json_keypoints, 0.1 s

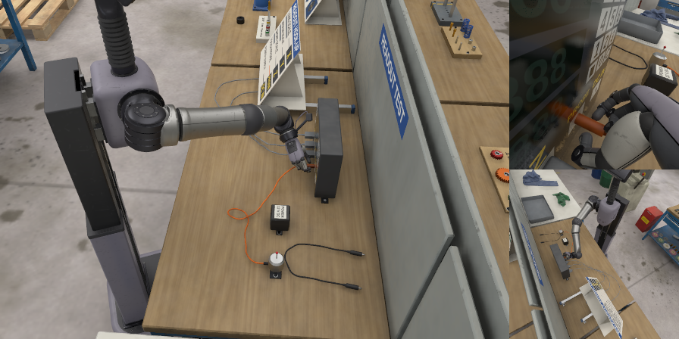R 578 -83 48, 53 -22 -82, -38 -92 0, 11, tips 15 23 90, 15 56 92, 5 37 55, -9 35 49. Base. Camera 49 -1067 1135, 22 67 -71, 95 -32 0
{"arm": {"points": [514.1, -56.3, 146.2, 583.9, -68.3, 48.1, 572.0, -96.7, 48.0], "thumb": [14.8, 23.1, 90.2], "index": [14.5, 56.2, 91.7], "middle": [5.3, 36.8, 55.3], "ring": [-8.9, 35.4, 49.5]}, "base": [0.0, 0.0, 0.000]}

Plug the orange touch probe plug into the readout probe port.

{"arm": {"points": [513.7, -56.5, 146.0, 583.9, -67.9, 48.0, 571.5, -97.7, 47.9], "thumb": [14.5, 22.6, 90.0], "index": [14.5, 57.2, 91.7], "middle": [5.3, 36.8, 60.3], "ring": [-8.9, 33.4, 55.5]}}
